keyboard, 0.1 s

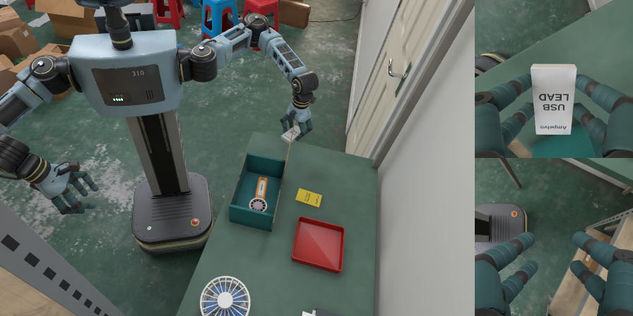R -394 686 441, 44 90 7, 15 0 -99, 38, tips 19 -27 131, 19 27 131, -19 27 131, -19 -27 131. L 232 811 834, 0 100 -1, 69 -1 -72, 40, tips 19 28 131, 19 -28 131, -19 -28 131, -19 28 131. Base. Camera 911, 1 76 65, 100 -1 0

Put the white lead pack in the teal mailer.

L> a10 r14 w5 q2 x15
